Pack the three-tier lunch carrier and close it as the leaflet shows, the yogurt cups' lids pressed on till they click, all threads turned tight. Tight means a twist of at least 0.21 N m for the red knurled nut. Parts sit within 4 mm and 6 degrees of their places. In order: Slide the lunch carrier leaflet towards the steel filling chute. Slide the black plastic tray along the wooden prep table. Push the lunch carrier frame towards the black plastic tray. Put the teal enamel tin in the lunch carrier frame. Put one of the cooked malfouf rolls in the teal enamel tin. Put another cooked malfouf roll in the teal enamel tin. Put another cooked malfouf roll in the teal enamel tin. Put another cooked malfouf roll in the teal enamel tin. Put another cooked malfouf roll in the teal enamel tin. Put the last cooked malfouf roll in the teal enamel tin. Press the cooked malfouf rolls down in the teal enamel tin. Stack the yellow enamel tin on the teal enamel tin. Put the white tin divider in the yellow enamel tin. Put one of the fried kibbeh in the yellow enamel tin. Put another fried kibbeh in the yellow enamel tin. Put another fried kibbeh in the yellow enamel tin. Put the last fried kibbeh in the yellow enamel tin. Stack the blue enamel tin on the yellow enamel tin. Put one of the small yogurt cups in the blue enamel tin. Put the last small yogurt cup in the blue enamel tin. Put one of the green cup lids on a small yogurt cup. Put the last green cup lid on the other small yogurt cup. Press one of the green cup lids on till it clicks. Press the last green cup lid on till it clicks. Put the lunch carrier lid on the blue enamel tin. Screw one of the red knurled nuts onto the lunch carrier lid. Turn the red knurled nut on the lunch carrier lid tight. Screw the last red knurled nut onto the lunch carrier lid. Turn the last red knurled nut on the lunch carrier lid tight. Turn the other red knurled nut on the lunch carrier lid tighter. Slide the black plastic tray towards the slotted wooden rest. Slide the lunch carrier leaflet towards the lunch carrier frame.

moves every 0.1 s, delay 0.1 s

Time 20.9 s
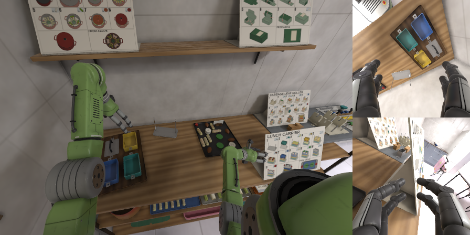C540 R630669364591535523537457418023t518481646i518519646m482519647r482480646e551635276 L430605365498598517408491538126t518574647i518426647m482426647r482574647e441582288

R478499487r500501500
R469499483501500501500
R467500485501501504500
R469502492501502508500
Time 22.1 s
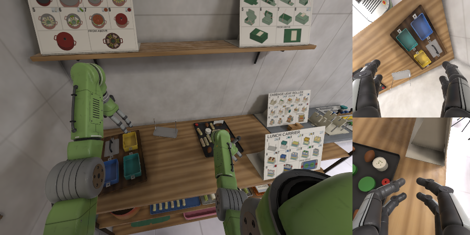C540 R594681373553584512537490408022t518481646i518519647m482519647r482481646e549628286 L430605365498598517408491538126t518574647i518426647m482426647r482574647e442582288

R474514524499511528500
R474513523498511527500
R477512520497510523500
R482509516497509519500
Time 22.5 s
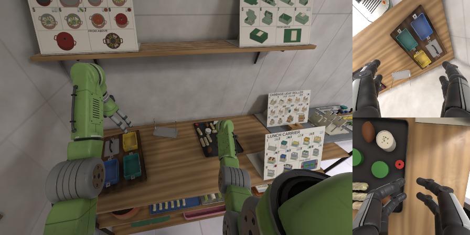C540 R581689384514599503521500402022t518481646i518519647m482519647r482481646e556619306 L430605365498598517408491538126t518574647i518426647m482426647r482574647e441582288

R488506510498506514500
R492503505499504509500
hold
hold
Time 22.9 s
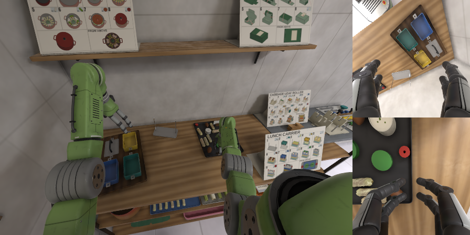C540 R577691387500600499515499401022t518481646i518519647m482519647r482481646e559616313 L430605365498598517408491538126t518574647i518426647m482426647r482574647e441582287

hold
hold
hold
R503501499
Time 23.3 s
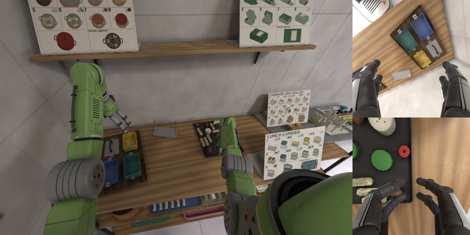C540 R577691387500600500515500401022t518481646i518519647m482519647r482481646e559616313 L430605365498598517408491538126t518574647i518426647m482426647r482574647e442582288

R507504500
R511509500
R512514500
R508518499
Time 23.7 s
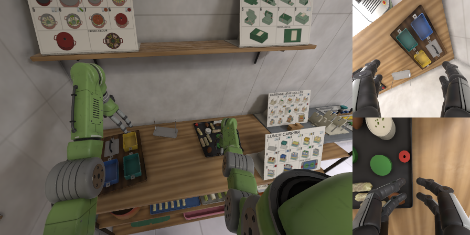C540 R581694388500600500515500401022t518481646i518519647m482519647r482481646e560616314 L430605365498598517408491538126t518574647i518426647m482426647r482574647e442582288

R503519498
R499515498
R499510498
R499507499
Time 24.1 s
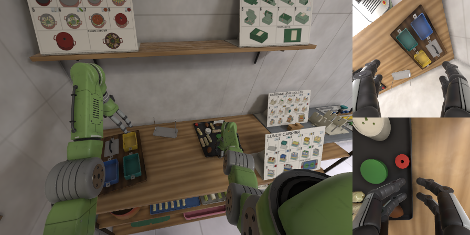C540 R582702388500600499515499401022t518481646i518519647m482519647r482481646e562616316 L430605365498598517408491538126t518574647i518426647m482426647r482574647e441582287

R499505498
R499502498
hold
R499500498500501500500r500499501
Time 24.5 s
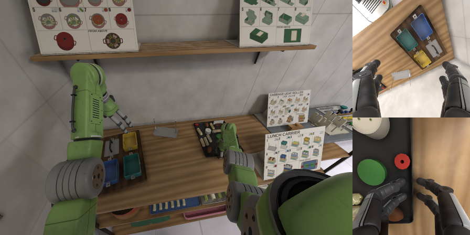C540 R582704388500600500515500401022t518481646i518519647m482519647r482482646e562617317 L430605365498598517408491538126t518574647i518426647m482426647r482574647e442582288

Rt500500501
Rr500498501
Rt500500501
Rt500502501i500497500m500497500r500502501
R500499497t500505500i500494500m500494500r500504500
R500498497t500506500r500505500
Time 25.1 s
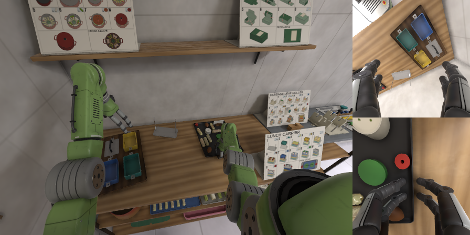C540 R582704389500600500514500401021t518482647i518518647m482519647r482482647e562617317 L430605365498598517408491538126t518574647i518426647m482426647r482574647e442582288

Rt500506500i500494500m500494500r500506500
Rt500506500i500494500m500494500r500505500
Rt500506500i500494500m500494500r500505500
Rt500506500i500494500m500497500r500506500
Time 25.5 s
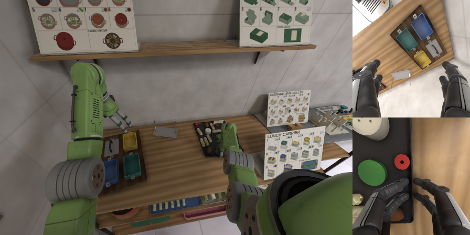C540 R582704388500600500514500401007t518489647i518512647m482512647r482488647e562617317 L430605365498598517408491538126t518574647i518426647m482426647r482574647e441582288

Rt500505500i500500499m500500499r500506500
Rt500501499i500497498m500497498r500501499
Rt500507496i500488494m500487494r500509495
R499499498t500512493i500478490m500478490r500516491
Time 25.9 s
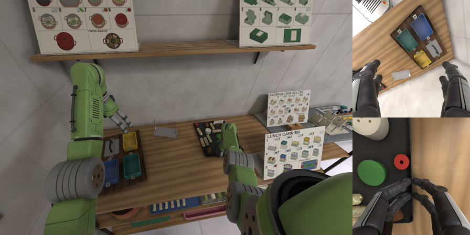C540 R582704388500600500514500401001t518494647i518510647m482511647r482493647e562617317 L430605365498598517408491538126t518574647i518426647m482426647r482574647e441582288

R499498496t500516491i500473486m500473486r500522487
R498498492i500475487m500475487
R498498486t500516491m500477488
R497498480
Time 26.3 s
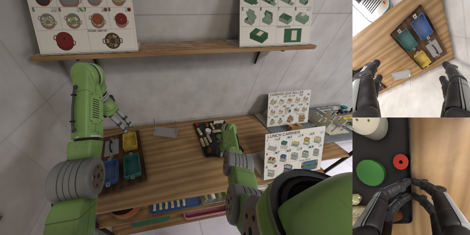C540 R582704386500600500514500401000t518494646i518507646m482507646r482494645e561619313 L430605365498598517408491538126t518574647i518426647m482426647r482574647e441582287

R497498474
R497498471
R497498470
R497498470
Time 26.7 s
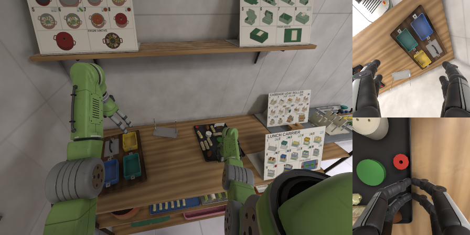C540 R581704377500600500514500401000t518494646i518507646m482507646r482494645e559625304 L430605365498599517408491538126t518574647i518426647m482426647r482574647e441582287

R496498470
R496498470
R497498470
R497498470
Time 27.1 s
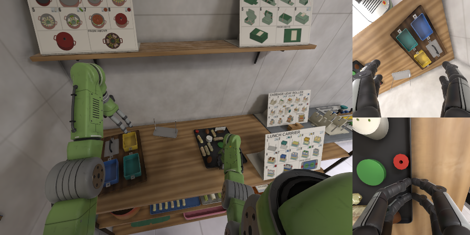C540 R579704365500600500514500401000t518494646i518507646m482507646r482494645e556630291 L430605365498599517408491538126t518574647i518426647m482426647r482574647e441582288

R496498470
R496498470
R496499470
R497499471
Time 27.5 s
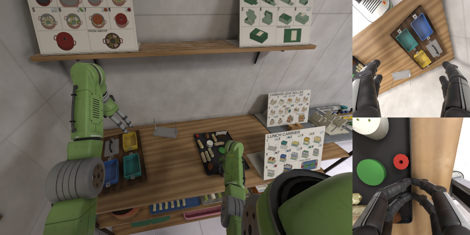C540 R578704351500600500514500401000t518494646i518507646m482507646r482494645e552633276 L430605365498599517408491538126t518574647i518426647m482426647r482574647e441582288

R497498474
R497498478
R498498485
R499498491
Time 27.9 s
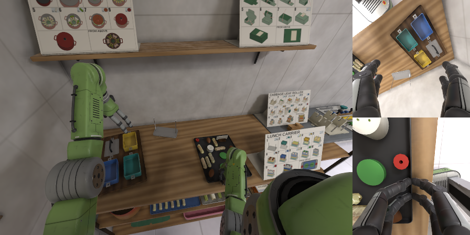C540 R577704341500600500514500401000t518494646i518507646m482507646r482494645e550634269 L430605365498598517408491538126t518574647i518426647m482426647r482574647e441582288

R499498495
hold
hold
hold
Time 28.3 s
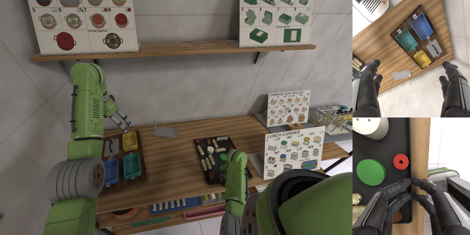C540 R577704339500600500514500401000t518494646i518507646m482507646r482494645e549634267 L430605365498598517408491538126t518574647i518426647m482426647r482574647e441582288

hold
hold
hold
hold
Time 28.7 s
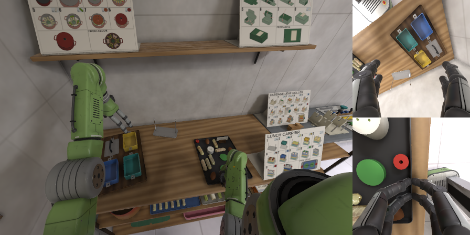C540 R577704339500600500514500401000t518494646i518507646m482507646r482494645e549634267 L430605365498598517408491538126t518574647i518426647m482426647r482574647e441582288

R500497499
hold
hold
hold
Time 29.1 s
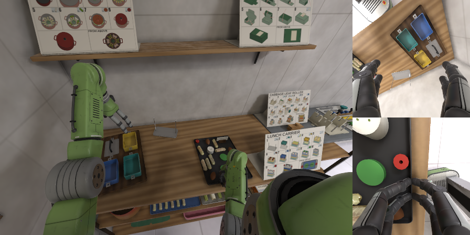C540 R577704339500600500514500401000t518494646i518507646m482507646r482494645e549634267 L430605365498598517408491538126t518574647i518426647m482426647r482574647e441582288

Rt500509496i500488495m500488495r500512495
Rt500501500i500499500m500499500r500501500
Rt500499500i500501500m500501500r500499500
Rt500498499i500501499m500501499r500499499
Rt500498499i500501499m500501499r500498499
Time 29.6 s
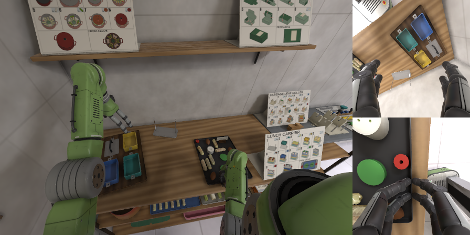C540 R577703340500600500514500401001t518492646i518510647m482510647r482492646e549634267 L430605365498598517408491538126t518574647i518426647m482426647r482574647e442582288

Rt500497499i500502499m500502499r500498499
Rt500492501i500509500m500509500r500491501
Rt500488501i500512500m500512500r500487501
hold
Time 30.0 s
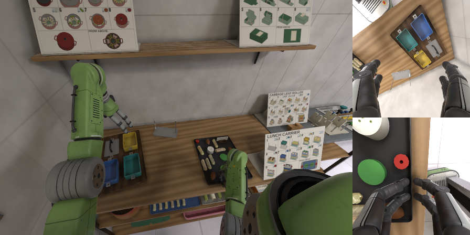C540 R577703340500600500514500401016t518485647i518516646m482516646r482485646e549634267 L430605365498598517408491538126t518574647i518426647m482426647r482574647e442582288

Rt500494500
hold
Rt500499500
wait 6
R499496499
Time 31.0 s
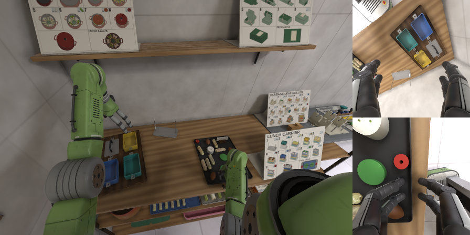C540 R577703340500600500514500401028t518479647i518522646m482522646r482478646e549634267 L430605365498598517408491538126t518574647i518426647m482426647r482574647e442582288

R499491499
R500481499
R500469499
R497466501501502500500
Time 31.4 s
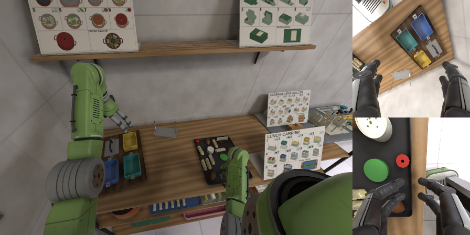C540 R577698340500600500514500401028t518479647i518522646m482522646r482478646e549633267 L430605365498598517408491538126t518574647i518426647m482426647r482574647e442582288

R494471504502506500500
R490479510503513500500
R484488518505520501500
R480494523506525502500
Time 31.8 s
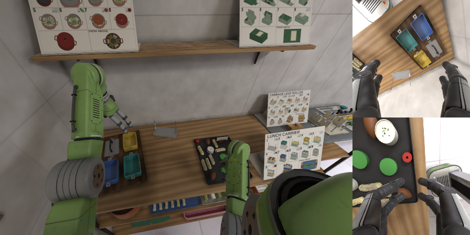C540 R573687343501600504500504400028t518479647i518522646m482522646r482478646e549630267 L430605365498598517408491538126t518574647i518426647m482426647r482574647e442582288

R478496524507528502500
R478496524508528503500
R478496524508528504500
R478495525508529504500
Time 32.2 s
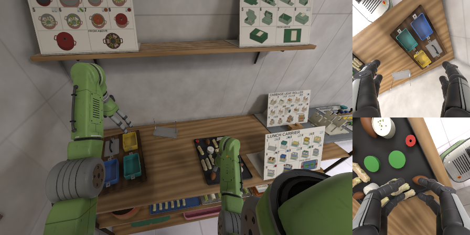C540 R564685355501599514460514409028t518479647i518522646m482522646r482478646e548633270 L430605365498598517408491538126t518574647i518426647m482426647r482574647e442582288

R478495524509529505500
R477496524509528506500
R477496525509528507500
R478495525509528508500
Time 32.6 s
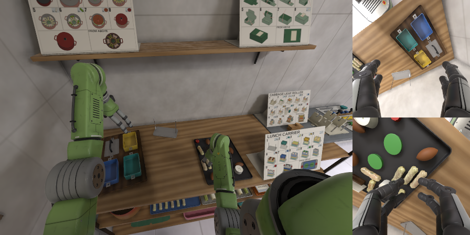C540 R553683368503596527421519441028t518479647i518522646m482522646r482478646e546636275 L430605365498598517408491538126t518574647i518426647m482426647r482574647e442582288

R478495524509527509500
R478495524508527510500
R477496525509527510500
R479496523509525510500
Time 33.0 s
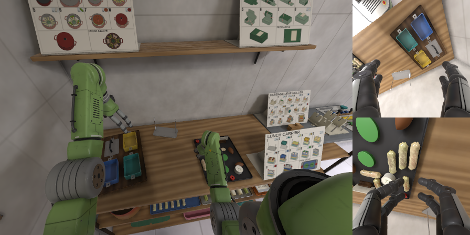C540 R544682380503593538403511480028t518479647i518522646m482522646r482478646e544637280 L430605365498598517408491538126t518574647i518426647m482426647r482574647e442582288

R482496519507521509500
R486496515506516508500
R490498510504511506500
R495499504502506503500
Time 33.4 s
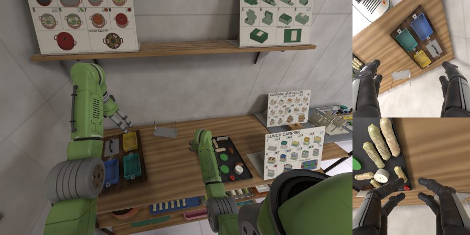C540 R538681387503590544400502504028t518479647i518522646m482522646r482478646e543638282 L430605365498598517408491538126t518574647i518426647m482426647r482574647e442582288

Re500491499
R500498499501500500500e500492499
hold
hold
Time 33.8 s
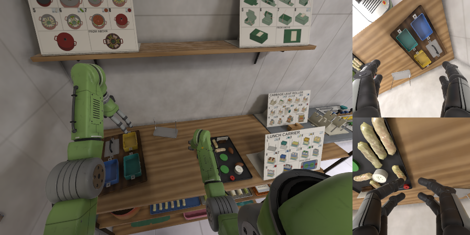C540 R537681388503589545400500507028t518479647i518522646m482522646r482478646e542637283 L430605365498598517408491538126t518574647i518426647m482426647r482574647e442583288

hold
hold
R500500499
hold
R500500499
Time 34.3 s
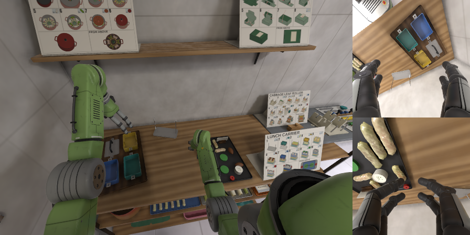C540 R537682388503589545400500507028t518479647i518522646m482522646r482478646e542637283 L430606365498598517408491538126t518574647i518426647m482426647r482574647e442583288

hold
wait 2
B500497503
B500489512
B500477525
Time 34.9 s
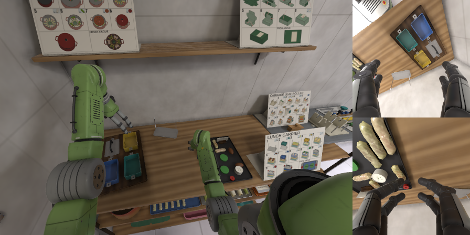C540 R538682388503589545400500507028t518479647i518522646m482522646r482478646e543637283 L431606365498598517408491538126t518574647i518426647m482426647r482574647e442583288

B500465537
B500455547
B500450553
R504501500 B500447556
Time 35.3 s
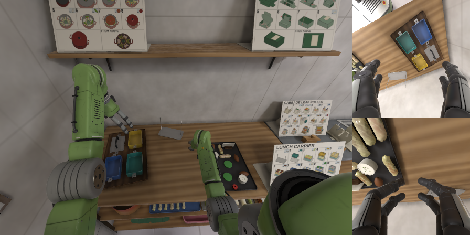C540 R538682388503589545400500507028t518479647i518522646m482522646r482478646e543637283 L431606365498598517408491538126t518574647i518426647m482426647r482574647e442583289

B500447556
B500451552
B500459545
B500468535
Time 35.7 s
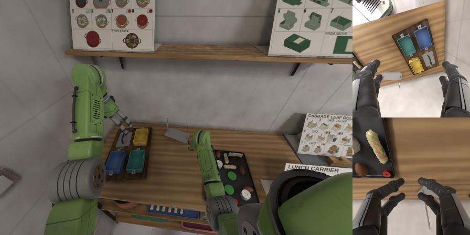C540 R537682388503589545400500507028t518479647i518522646m482522646r482478646e540637282 L430605365497598517408491538126t518574647i518426647m482426647r482574647e439583289

B500478523
B500490510
hold
hold
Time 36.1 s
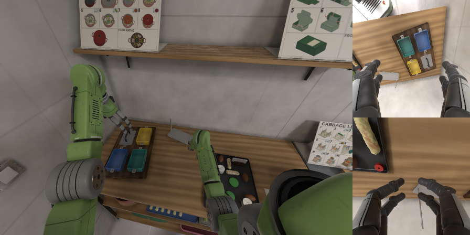C540 R536682387503589545400500507028t518479647i518522646m482522646r482478646e541637282 L429606365497598517408491538126t518574647i518426647m482426647r482574647e440583287

hold
hold
hold
hold
